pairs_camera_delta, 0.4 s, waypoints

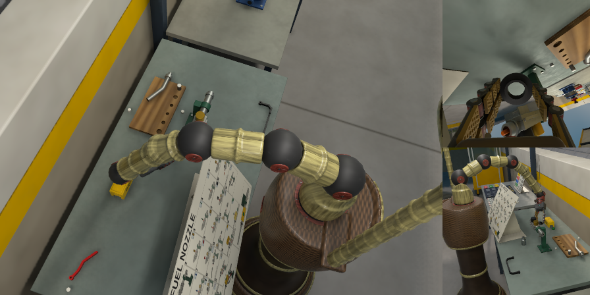R -223 22 1583, 45 -24 86, -52 -85 4, 55. Base. Camera 1556, 9 -45 -89

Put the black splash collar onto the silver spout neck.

position x=+54 y=+18 z=-41 rotation rx=+16.4 ry=+13.4 rz=-28.1 grip=-1 | base forward=+0 left=+0 turn_left=+0.0
